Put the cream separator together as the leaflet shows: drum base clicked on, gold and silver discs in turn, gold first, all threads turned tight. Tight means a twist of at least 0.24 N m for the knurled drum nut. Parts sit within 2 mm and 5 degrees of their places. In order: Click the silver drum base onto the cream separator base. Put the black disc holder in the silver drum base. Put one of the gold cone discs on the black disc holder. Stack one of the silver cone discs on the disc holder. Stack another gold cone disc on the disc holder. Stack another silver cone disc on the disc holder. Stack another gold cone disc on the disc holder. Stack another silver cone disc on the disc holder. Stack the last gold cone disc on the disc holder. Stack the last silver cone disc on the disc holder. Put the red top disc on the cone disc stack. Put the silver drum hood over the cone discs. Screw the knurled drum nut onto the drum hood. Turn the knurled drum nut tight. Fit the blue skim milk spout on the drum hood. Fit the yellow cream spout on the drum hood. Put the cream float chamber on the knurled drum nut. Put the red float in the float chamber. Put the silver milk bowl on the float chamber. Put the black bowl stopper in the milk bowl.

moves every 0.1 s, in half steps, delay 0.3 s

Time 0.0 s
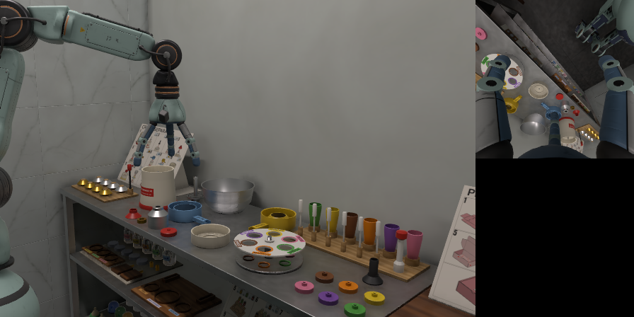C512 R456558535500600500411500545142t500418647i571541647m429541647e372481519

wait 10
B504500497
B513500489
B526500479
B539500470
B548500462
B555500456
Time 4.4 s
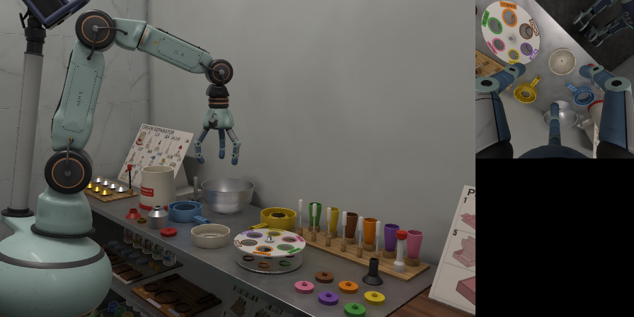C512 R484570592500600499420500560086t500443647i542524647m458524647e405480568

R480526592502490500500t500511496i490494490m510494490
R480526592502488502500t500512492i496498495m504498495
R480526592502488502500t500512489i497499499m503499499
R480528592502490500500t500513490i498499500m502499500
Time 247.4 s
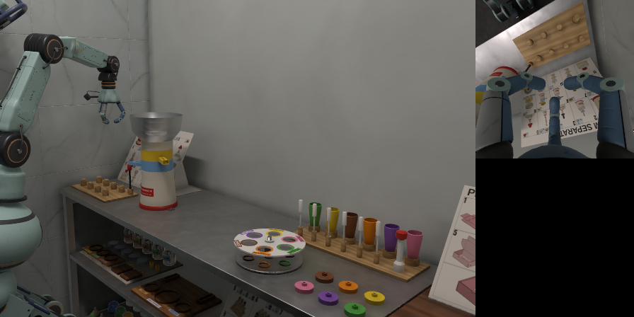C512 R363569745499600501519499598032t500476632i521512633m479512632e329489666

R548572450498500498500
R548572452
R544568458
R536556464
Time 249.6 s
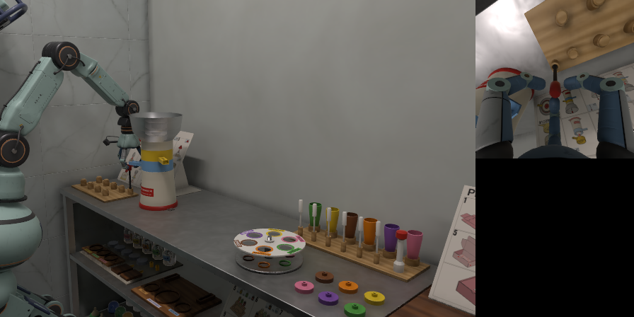C512 R386610725499600500519500598032t500476632i521512633m479512632e342495670

Rt500504500i495498500m504498500
hold
Rt500504500i495498500m504498500
Rt500503500i496497500m504498500
Rt500503500i496497500m504498500
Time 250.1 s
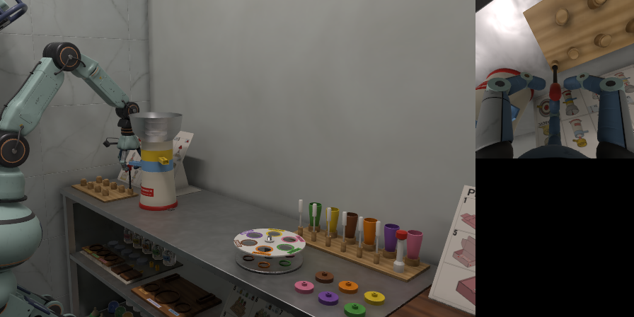C512 R386611725499600500519500598028t500478632i519511633m481511633e342496671

Rt500503500i496497500m504498500
Rt500504500i495497500m504498500
Rt500504500i495497500m504498500
Rt500500499i498499498m502499498
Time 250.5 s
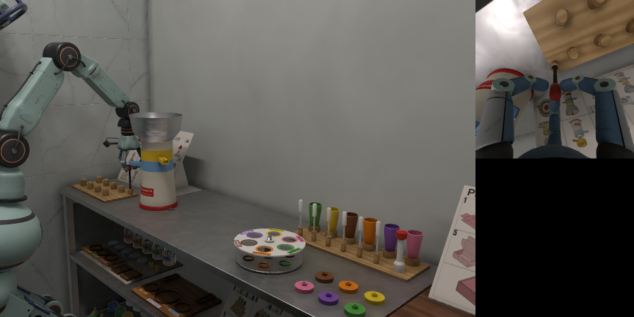C512 R386611725499600500519500598018t500482632i514508633m485508633e342496671

R500502500t500503497i494497494m506496495
Rt500506495i490495491m510494492
Rt500507496
Ri491495494
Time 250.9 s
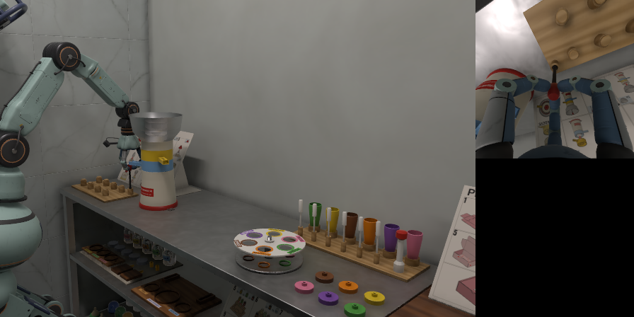C512 R386611725500600500519500598014t500484633i512507634m487508633e342496671

hold
hold
R500486500
R500472500
R500462500
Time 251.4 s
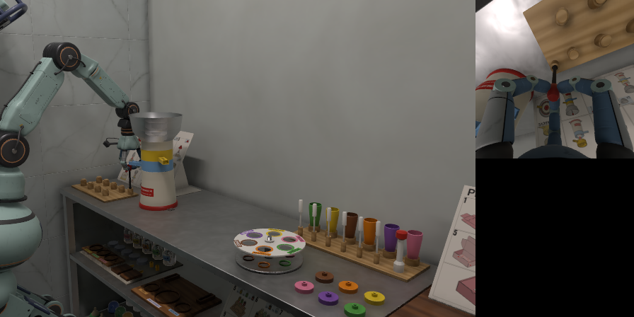C512 R386611725499600500519500598013t500484631i511506632m487507632e342496671

R500456500
R500450500
R500440500
R502420500
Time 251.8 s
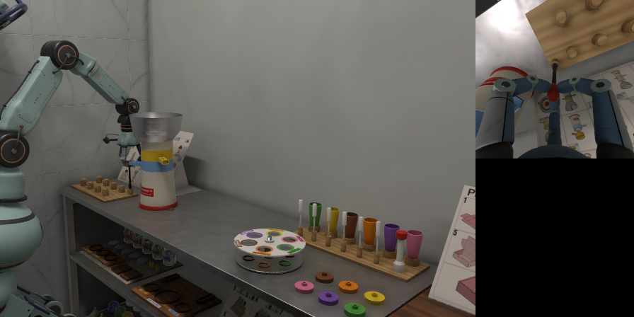C512 R386606725500600500519500598013t500484631i511506632m487507632e341494669

R502404498
R502394498
R504392498
R506394496
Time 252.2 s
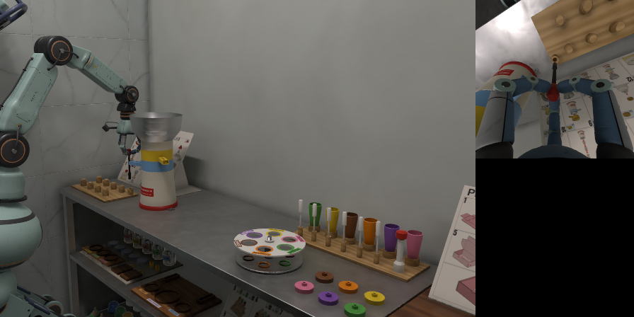C512 R386592725500600500519500598013t500484631i511506632m487507632e337490664

R506396496
R508394494498502500500
R510394492
R512396492
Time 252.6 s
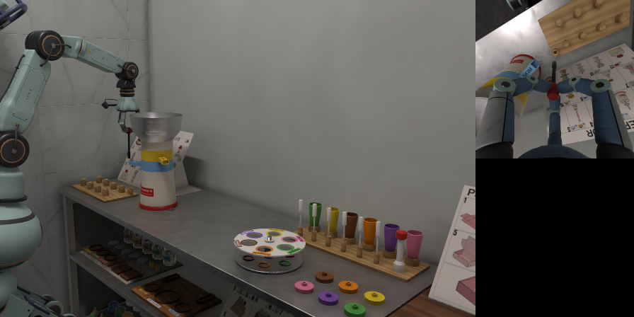C512 R387565724500600501519500598013t500484632i511506631m488508632e332486658

R516398490500500500500
R522400484
R530400478
R542412468
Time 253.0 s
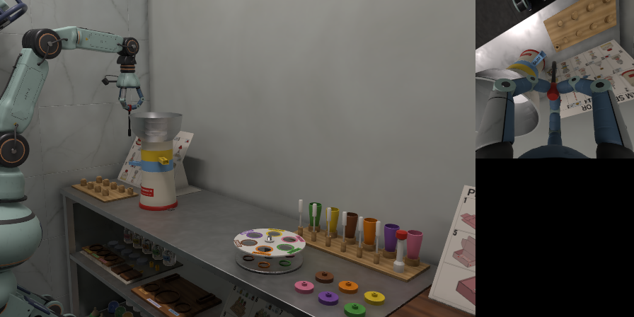C512 R389542722500600500519500598013t500484632i511506631m488508632e332486657

R554430458
R568466446
R580502438t500507495i493495495m509493493
R582528434
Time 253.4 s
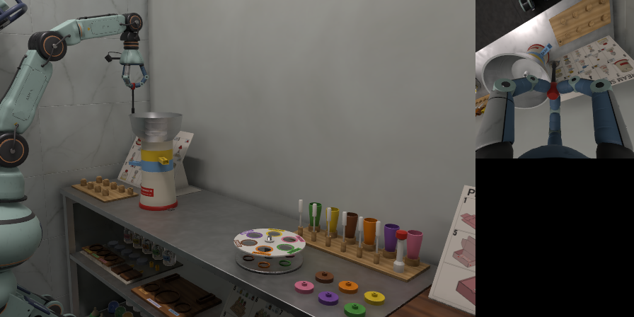C512 R396521716500600501519499598013t500484632i511506631m488508632e339489660

R574542438
R558558452
R542568468
R520558484
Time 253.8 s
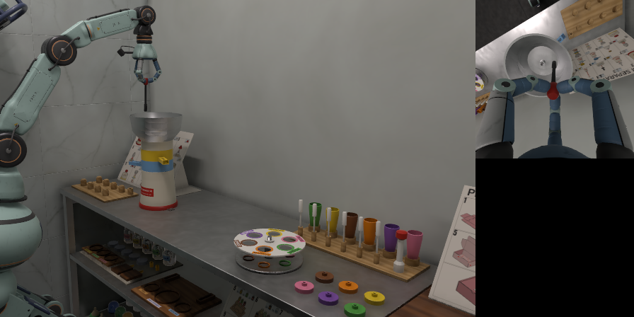C512 R413522702499600501519500598013t500484632i511506631m488508632e346492657

R506542494
R500522500
R500510502
hold
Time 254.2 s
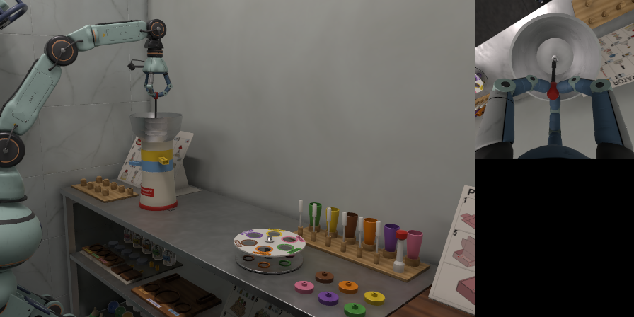C512 R421535696499600500519500598013t500484632i511506631m488508632e346491655

R500502500m508492493
hold
Rt500506496i494496497m507493495
Rt500505497i496498499m505494496
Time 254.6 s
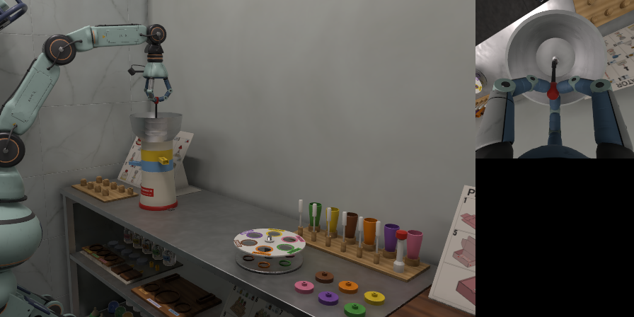C512 R420537696500600500519500598013t500484632i511506631m488508632e346491655

hold
Ri496498498
Rt500505496i496497497
R500502502
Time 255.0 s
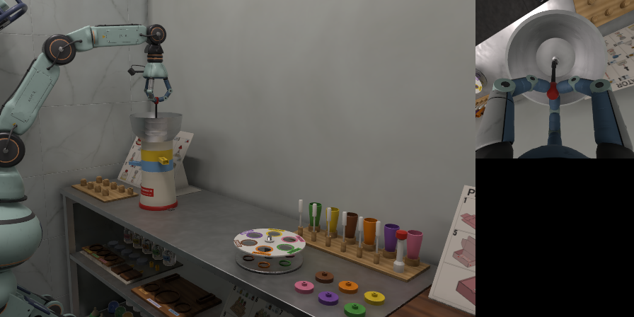C512 R420537696500600500519500598013t500483632i511506632m487507632e346491655

R500506506
R500512510
R502518506
R502522502
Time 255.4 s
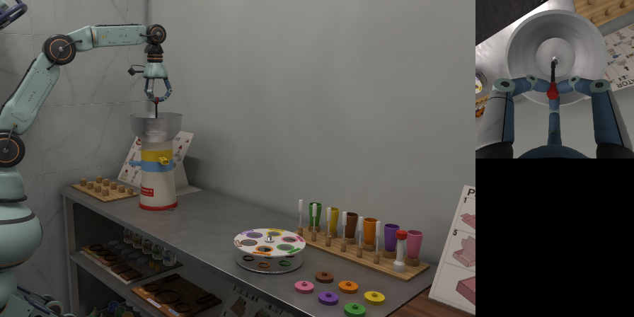C512 R420537697500600500519500598013t500483632i510506632m487507632e346491655

R500522500
R500520500i497498498
R498518500
R500514500
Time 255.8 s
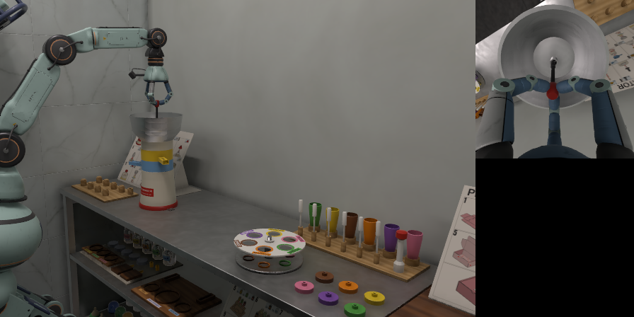C512 R421541698500600500519500598013t500483632i510506632m487507632e346491656

R500508498
hold
R500500500
hold
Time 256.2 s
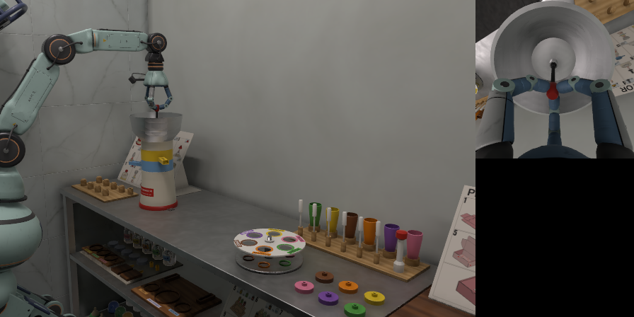C512 R421545698500600500519500598013t500483632i510506632m487507632e345491655

Rt500505498i498498499m505496497
Rt500502499i499499500m502498499
Rt500499500i501501500m499500500
Rt500497500i503502500m497501500
Rt500495500i504503500m496502500
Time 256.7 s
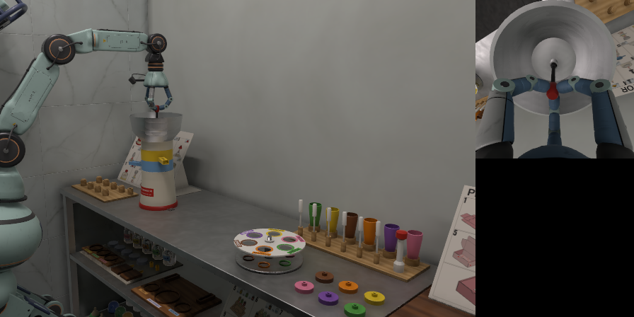C512 R421545698500600500519500598014t500483632i511506632m487507632e345490655

Rt500493500i509505500m493504500
Rt500497500i507504500m495504500
hold
R500498500
R500488500i501501501
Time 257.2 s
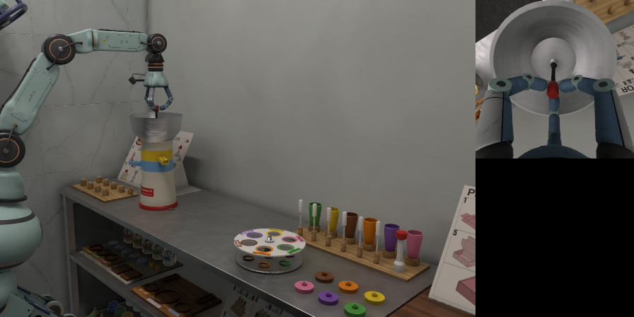C512 R421545698500600500519500598027t500476632i517509632m482510632e345490655

R498472500t500495501i505503501m495503501
R490450494t500489505i515509511m485509511
R476438486t500485511i516510513m484509513
R450452472t500485512m488507510
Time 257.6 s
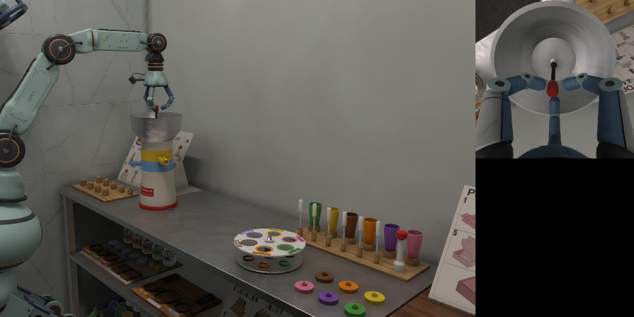C512 R421543698500600500519500598031t500477632i520511632m480512632e345491655

R428476458
R418490452t500496503
R416494452
R418496454
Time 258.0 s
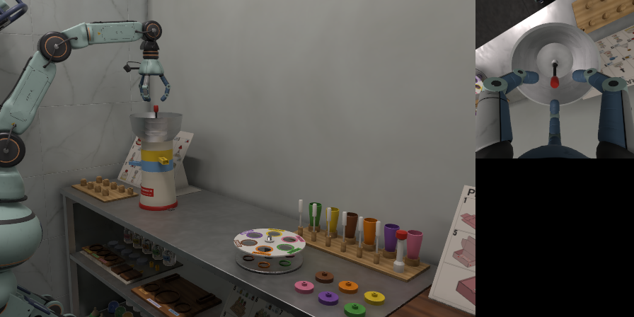C512 R413533693500600500519500598068t500459644i536521645m463521645e335485650

R422498454
R432498460
R444498468
R462498480
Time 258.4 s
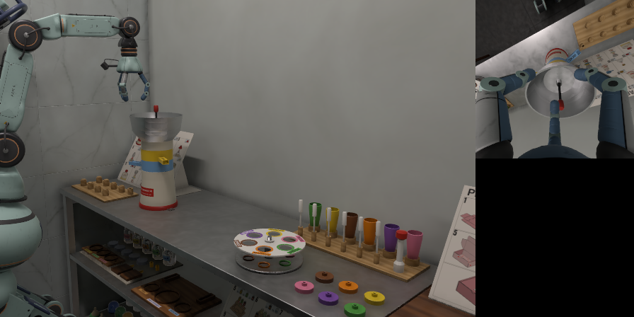C512 R397532684501600501519499598070t500457646i537522646m463521645e321480642

R478498488
R492500494
R498500498
hold
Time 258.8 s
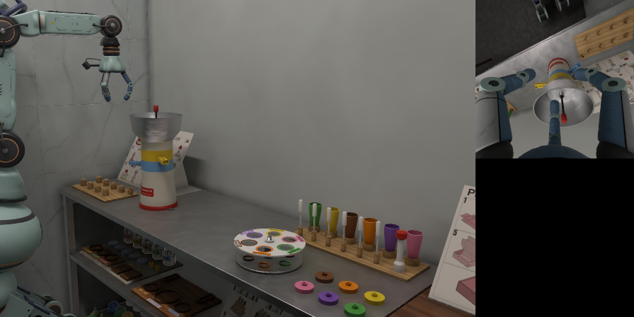C512 R384531676500600500519499598070t500457645i537522646m463521645e307478635

hold
hold
hold
hold
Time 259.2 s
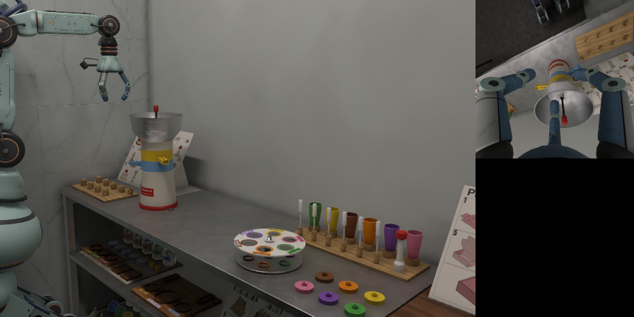C512 R383531676500600500519500598070t500457645i537522646m463521645e307478635

hold
hold
hold
hold
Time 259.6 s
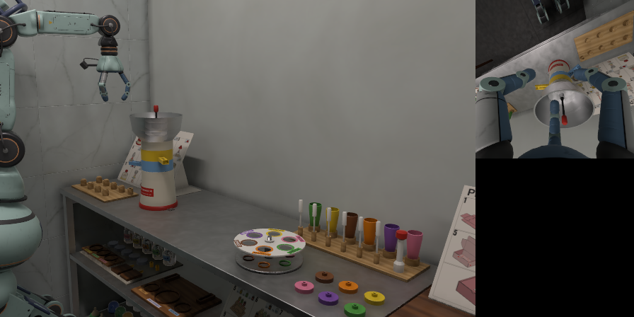C512 R383531676500600500519500598070t500457645i537522646m463521645e307478635

hold
hold
hold
hold
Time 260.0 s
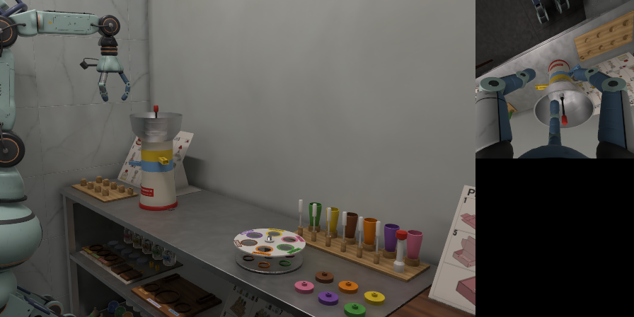C512 R383531676500600500519500598070t500457645i537522646m463521645e307478635

done
